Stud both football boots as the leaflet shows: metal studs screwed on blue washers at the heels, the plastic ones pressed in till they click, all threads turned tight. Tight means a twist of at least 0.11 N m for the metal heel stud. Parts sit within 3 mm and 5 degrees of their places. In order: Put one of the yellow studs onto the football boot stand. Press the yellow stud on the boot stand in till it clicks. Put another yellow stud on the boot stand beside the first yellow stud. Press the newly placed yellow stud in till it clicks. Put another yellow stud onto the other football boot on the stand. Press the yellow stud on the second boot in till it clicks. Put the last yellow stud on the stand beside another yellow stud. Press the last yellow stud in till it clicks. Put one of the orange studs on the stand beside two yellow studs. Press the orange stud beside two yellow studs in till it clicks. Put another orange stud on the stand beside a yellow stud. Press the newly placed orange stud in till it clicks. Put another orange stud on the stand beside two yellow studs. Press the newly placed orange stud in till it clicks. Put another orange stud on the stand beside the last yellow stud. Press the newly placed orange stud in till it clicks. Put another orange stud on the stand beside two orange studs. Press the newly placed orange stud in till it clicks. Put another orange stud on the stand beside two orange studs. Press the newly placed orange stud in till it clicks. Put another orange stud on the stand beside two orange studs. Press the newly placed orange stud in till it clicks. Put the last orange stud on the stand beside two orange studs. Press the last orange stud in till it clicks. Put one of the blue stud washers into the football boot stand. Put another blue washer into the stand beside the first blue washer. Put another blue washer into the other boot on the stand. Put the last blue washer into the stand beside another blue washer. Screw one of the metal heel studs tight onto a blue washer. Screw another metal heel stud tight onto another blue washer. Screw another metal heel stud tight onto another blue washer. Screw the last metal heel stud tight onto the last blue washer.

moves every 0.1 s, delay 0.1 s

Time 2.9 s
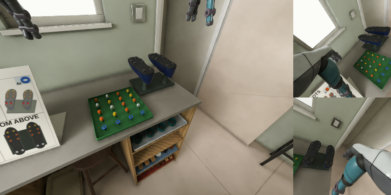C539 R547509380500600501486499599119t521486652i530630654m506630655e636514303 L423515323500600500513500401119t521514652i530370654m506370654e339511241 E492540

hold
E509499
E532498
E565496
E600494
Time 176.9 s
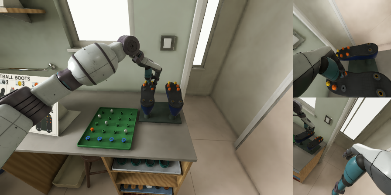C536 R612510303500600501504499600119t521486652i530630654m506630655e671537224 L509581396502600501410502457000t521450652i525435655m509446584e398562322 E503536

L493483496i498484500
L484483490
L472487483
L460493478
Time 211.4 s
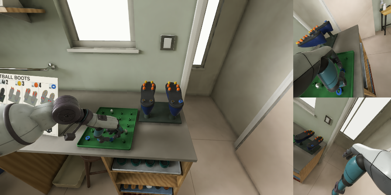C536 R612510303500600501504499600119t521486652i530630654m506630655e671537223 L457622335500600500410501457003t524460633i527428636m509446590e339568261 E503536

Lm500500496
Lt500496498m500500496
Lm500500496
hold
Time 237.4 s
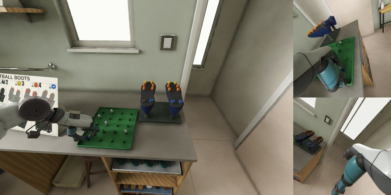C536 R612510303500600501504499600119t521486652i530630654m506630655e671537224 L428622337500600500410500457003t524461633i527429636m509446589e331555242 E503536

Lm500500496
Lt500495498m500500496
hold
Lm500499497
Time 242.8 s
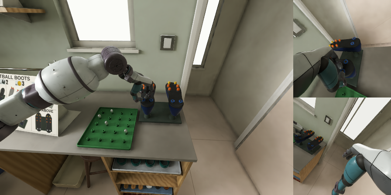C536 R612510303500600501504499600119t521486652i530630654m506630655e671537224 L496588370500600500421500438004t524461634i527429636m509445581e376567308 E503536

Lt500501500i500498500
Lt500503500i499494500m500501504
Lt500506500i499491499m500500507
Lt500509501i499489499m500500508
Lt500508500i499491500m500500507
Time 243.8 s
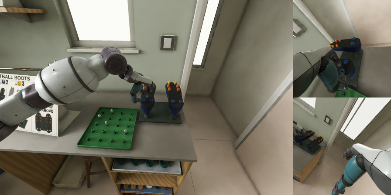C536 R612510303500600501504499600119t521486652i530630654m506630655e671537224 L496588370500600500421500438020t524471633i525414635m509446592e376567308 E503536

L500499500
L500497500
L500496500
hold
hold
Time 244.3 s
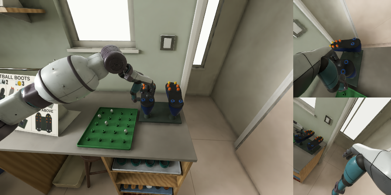C536 R612510303500600501504499600119t521486652i530630654m506630655e671537224 L496587370500600500421500438019t524469633i525414635m509446593e376567308 E503536

hold
L500493500
L500486500
L500481500
L500483500
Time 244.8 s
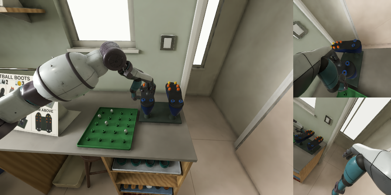C536 R612510303500600501504499600119t521486652i530630654m506630655e671537224 L496583370500600500421500438019t524469633i525414635m509446593e376565308 E503536

L500486500
L501490500
hold
hold
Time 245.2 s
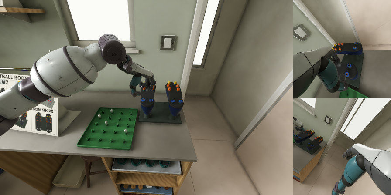C536 R612510303500600501504499600119t521486652i530630654m506630655e671537224 L496578370500600500421500438019t524469633i525414635m509446593e377563310 E503536

L500500500
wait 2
Lt501503504i499495506
Lt501514515i497482516
Lt500527519i496467517
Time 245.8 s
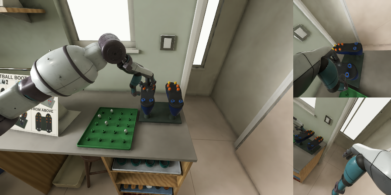C536 R612510303500600501504499600119t521486652i530630654m506630655e671537224 L496578370500600500421500438023t524471636i524410640m509446593e377563310 E503536

Lt498534514i498468510
Lt497530504i500477501
hold
hold
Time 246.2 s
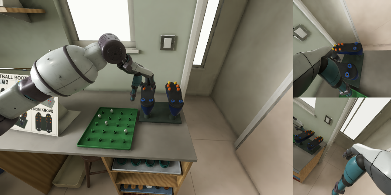C536 R612510303500600501504499600119t521486652i530630654m506630655e671537224 L496578370500600500421500438077t523507654i521374654m509446593e377563310 E503536

hold
L498494498t500499501i500502501
L495489495t500495501i500505501
L488488488t500491501i500508501e486490492
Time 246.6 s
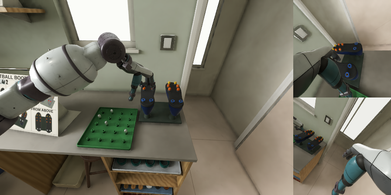C536 R612510303500600501504499600119t521486652i530630654m506630655e671537223 L495576369500600500421500438084t522513652i522373654m509446593e377562310 E503536

L480492479500501500500t500489501i500509500e479494485
L471494469500503500500t500489501i500510500e470497476
L465498463500505500500i500510500e465499469
L463501462500506500500i500510500e461498463
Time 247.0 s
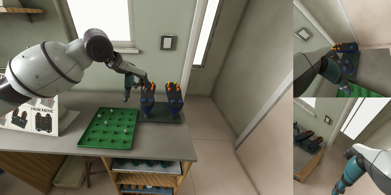C536 R612510303500600501504499600119t521486652i530630654m506630655e671537223 L486573359500600501420501440063t522499656i522386654m509446593e369560304 E503536

L466509464499506499500t499498498i499510500e463500461
L475524473499506499500t499495499i499511500
L484540483499506500500t500492499i500511500
L493550493499507500500t500490500i501511500
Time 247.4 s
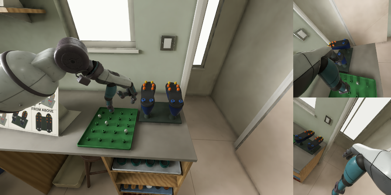C536 R612510303500600501504499600119t521486652i530630654m506630655e671537224 L474579346501600502415502447051t521494653i521400654m509446593e354561288 E503536

L498551499499506500500t500490500i501510500
L500545500499504500500t500489500i501510500
L500535500500503500500t500489500i500504500
L500526500t500489500i500504500e497506494
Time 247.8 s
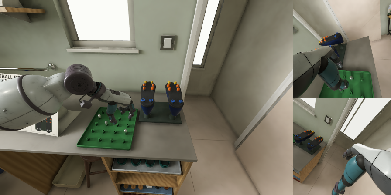C536 R612510303500600501504499600119t521486652i530630654m506630655e671537223 L473597345501600501412501453035t521483653i522411655m509446593e351569282 E503536

L500519500t500490500i500503500
L500513500t500501500i500501500
L500509499t501498499i501506499m500500498
L500504500t500498500i500501500m500500501
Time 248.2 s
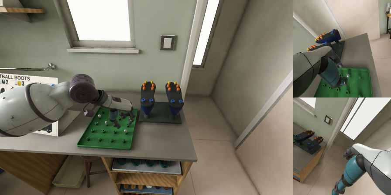C536 R612510303500600501504499600119t521486652i530630654m506630655e671537224 L473606345501600501411502455023t521474653i523415655m509446593e351571280 E503536

L500501500t500495500m500500501
hold
Lt500499500i500502500
Lt500496499i501506499m500500497
Lt500498500i500500501m500499500
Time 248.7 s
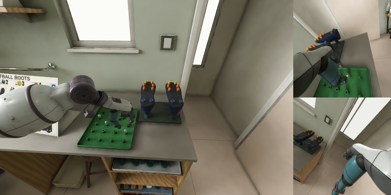C536 R612510303500600501504499600119t521486652i530630654m506630655e671537224 L473607345501600501411502455018t522469653i523416655m509446593e351571280 E503536

Lt500497500i500501500m500500499
Lt500501500i500497500m500500502
L500502500t500500501i500501500
L500509500500501500500t499500500i500501500m500500501
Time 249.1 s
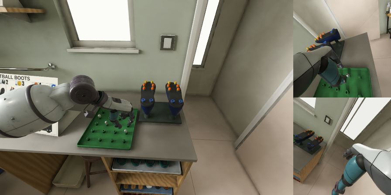C536 R612510303500600501504499600119t521486652i530630654m506630655e671537224 L473607345501600501411502455015t522467653i523418655m509446592e351571280 E503536

L500516501500502500500t500496499i500505499m500500498
L500520501500503500500t500499500i500501500m499500500
L500520501500503500500t500499500i500499500m500500501
L500517500m500500501
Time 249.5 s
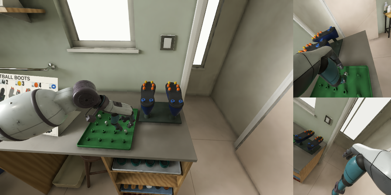C536 R612510303500600501504499600119t521486652i530630654m506630655e671537224 L473613345501600501409502458012t521465653i523420654m508446592e351573279 E503536

L500513499500501500500
L500509499500501500500
L500506500
L500504500
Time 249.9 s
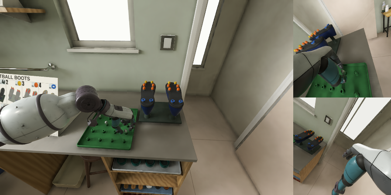C536 R612510303500600501504499600119t521486652i530630654m506630655e671537224 L473618345501600501409502459013t521465653i523419654m509446593e351576278 E503536

hold
hold
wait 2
Lt500497500i500502500
L500499500t500496500i500503500
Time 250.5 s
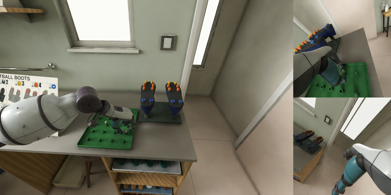C536 R612510303500600501504499600119t521486652i530630654m506630655e671537224 L473619345501600501409502459013t521465653i523419654m509446593e351576278 E503536

Lt500496500i500503500
Lt500497500i500503500
Lt500497500i500503500
Lt500497500i501504500
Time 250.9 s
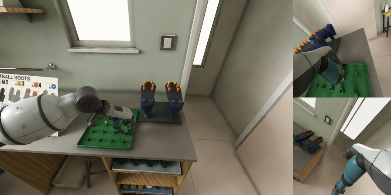C536 R612510303500600501504499600119t521486652i530630654m506630655e671537224 L473619345501600501409502459006t522461653i523423655m509446593e351576278 E503536

Lt500497500
Lt500501500i500499500
Lt500494498i500505498m500500499
Lt501487496i502512496m500501496
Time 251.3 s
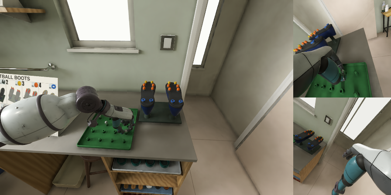C536 R612510303500600501504499600119t521486652i530630654m506630655e671537224 L473619345501600501409502459005t522460653i524424655m509446593e351576278 E503536

Lt502482494i503517494
Lm500500496
Lt502484495m500500496
Lm500500496
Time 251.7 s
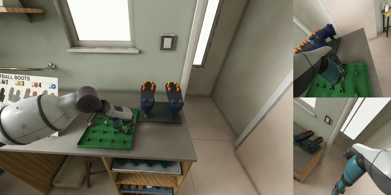C536 R612510303500600501504499600119t521486652i530630654m506630655e671537224 L473619345501600501409502459001t521457652i524426654m509446588e351576278 E503536

Lm500500496
Lm500500496
hold
Lt503484495m500500496
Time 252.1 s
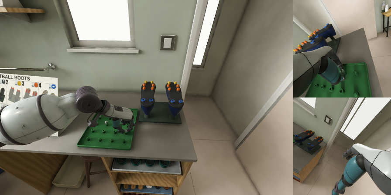C536 R612510303500600501504499600119t521486652i530630654m506630655e671537224 L473619345501600501409502459001t521458652i525426654m509446583e351576278 E503536

L500498500
L500494500
L500489500m500498498
L500483500
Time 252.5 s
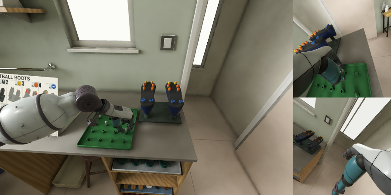C536 R612510303500600501504499600119t521486652i530630654m506630655e671537224 L473617345502600501409502459002t521458652i525426654m509446580e351576278 E503536

L500474500500496500500
L500462501500490500500e498484505
L500452500500482500500e497479506
L500445500500476500500
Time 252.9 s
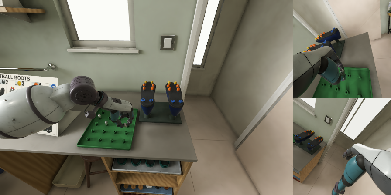C536 R612510303500600501504499600119t521486652i530630654m506630655e671537224 L473605345501600501413502451002t521458652i525426654m509444578e351572279 E503536

L501442500500471500500
L503441501500467500500
L512449503500465500500
L525460507500465501500
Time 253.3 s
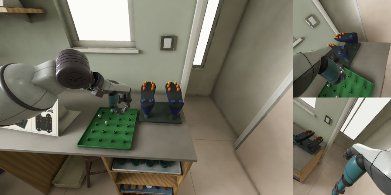C536 R612510303500600501504499600119t521486652i530630654m506630655e671537224 L473584345502600501437502423002t521458652i525426654m509444578e353564285 E503536

L538476510500465501500e556488560
L547489512500465501500e568487562
L551498513500465502500e572475559
L552501513501464502500e574458553
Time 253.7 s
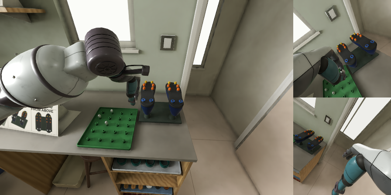C536 R612510303500600501505499600119t521486652i530630654m506630655e671537224 L489573350502600501489501401002t521458652i525426654m509444578e373559307 E503536

L552501513501464502500t504484495i502515495e575447545
L552500513501464502500e578443537
L554501514500464502500e581433528
L556501515500464501500e584430519
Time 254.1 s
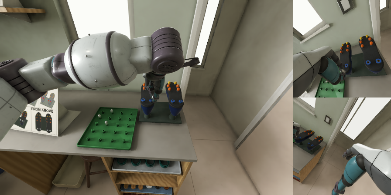C536 R612510303500600500505499600119t521486652i530630654m506630655e671537224 L510573355500600501540501408003t522458652i524426654m509444578e403540326 E503536

L557500516501466501500e585437509
Re500499497 L556500515501470501500e585455503
L550502513501476500500e575468498
L541506511501482500500e560471493
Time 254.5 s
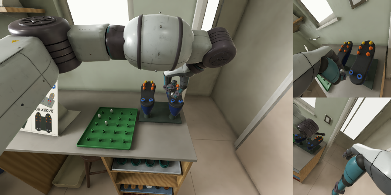C536 R612510303500600500505499600119t521486652i530630654m506630655e671538225 L533574362498600501577502436003t522458652i524426654m509444578e438515331 E503536

L527512507501488499500e541477492
L515513504501494499500e525482493
L505513502500498499500e511487495
L501511500e505492497
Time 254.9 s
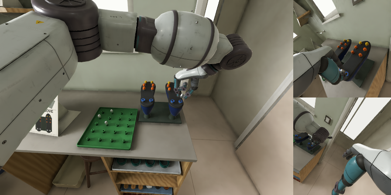C536 R612510303500600501504499600119t521486652i530630654m506630655e671537224 L543579365498600501586502449003t522458652i524426654m509444578e457506329 E503536

L499507500e502494498
hold
L500500500500500500500
hold
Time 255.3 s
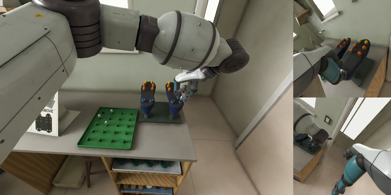C536 R612510303500600501504499600119t521486652i530630654m506630655e671537224 L543581365499600501586502449003t522458652i524426654m509444578e459503328 E503536

hold
hold
L499503500e501497499
L499505500e501492497
L499505500e503492497
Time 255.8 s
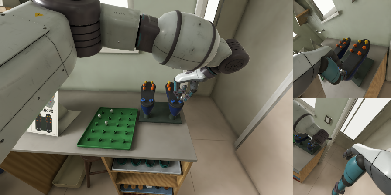C536 R612510303500600501504499600119t521486652i530630654m506630655e671537224 L543582365498600501586502449003t522458652i524426654m509444578e459502327 E503536

L500504500e503493497
L500504500e502495498
L500504500
hold
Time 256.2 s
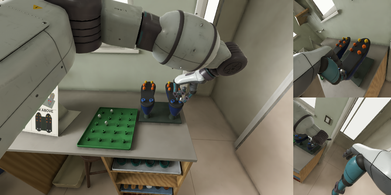C536 R612510303500600501504499600119t521486652i530630654m506630655e671537224 L543584365498600501586502449003t522458652i524426654m509444578e460500326 E503536

hold
hold
L500501500500514500500t503483495i503516495
L499500501500530500500t503482494i503517494
L499500501500545499500e459490499
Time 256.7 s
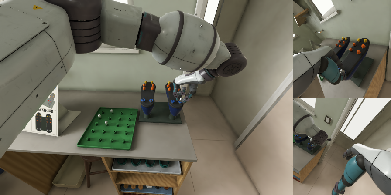C536 R612510303500600501504499600119t521486652i530630654m506630655e671537223 L543584365498600501582502443002t522457652i524426654m509444578e459499326 E503536

L498500501500554499500i502518493e446490498
L498500501500559499500e437495497
L499501501500560499500
L499501501500557499500e436513497
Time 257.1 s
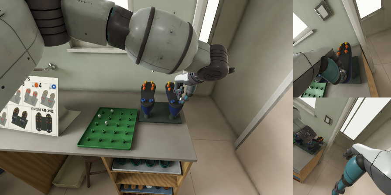C536 R612510303500600501504499600119t521486652i530630654m506630655e671537223 L543584365499600501524502403002t522457652i524426654m509444578e440496326 E503536

L499501501500553498500e444516496
L499501501500547498500e456513495
L499501501499540498500e467507494
L499501501499535499500
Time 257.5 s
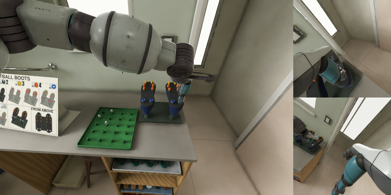C536 R612510303500600501504499600119t521486652i530630654m506630655e671537223 L543584365500600502451502413002t522457652i524426654m509444578e419500324 E503536

L499501501499533499500
L499501501499532499500e483521502
L499501501499531499500
L499501500499530499500e493525505
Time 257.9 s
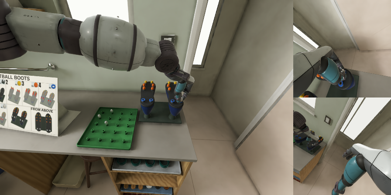C536 R612510303500600501504499600119t521486652i530630654m506630655e671537224 L543583365501600502416501446002t522457652i524426654m509444578e411505323 E503536

L499501500499530499500
L499501500499532500500
L499502500499534500500e509542511
L500502500499536500500
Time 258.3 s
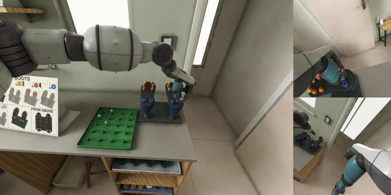C536 R612510303500600501504499600119t521486652i530630654m506630655e671537223 L543584365502600502402502481002t522457652i524425654m509444578e409518326 E503536

L500501500499539501500e526533511
L500502500499545501500e539527512
L500502500499550501500
L500502500499555501500e563514511
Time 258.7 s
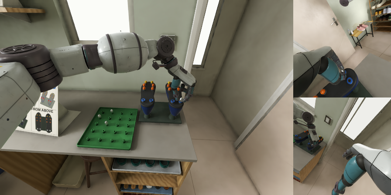C536 R612510303500600501504499600119t521486652i530630654m506630655e671537224 L543584366502600501409502542002t522456652i524425654m509444578e420532331 E503536

L500502499499555502500
L500501499500548502500e560499504
L500501499500536503500
L499501499500520503500
